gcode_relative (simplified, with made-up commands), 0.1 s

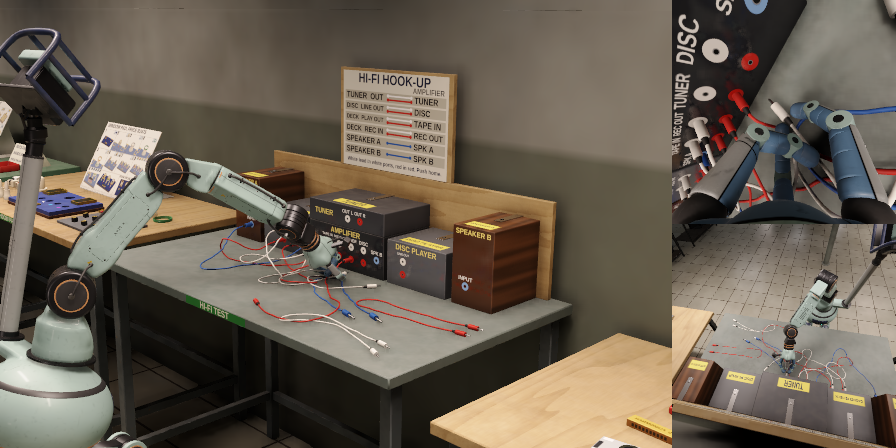R 669 -223 18, 71 5 -70, -70 -4 -71, 26, tips 0 28 103, 16 8 146, -16 7 146. Base. Camera -935 -1950 745, 66 71 -24, 73 -68 0

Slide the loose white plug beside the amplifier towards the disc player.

G91 G1 X0.1 Y-0.1 Z-0.6 A0.0 B0.0 C0.0 S28.1
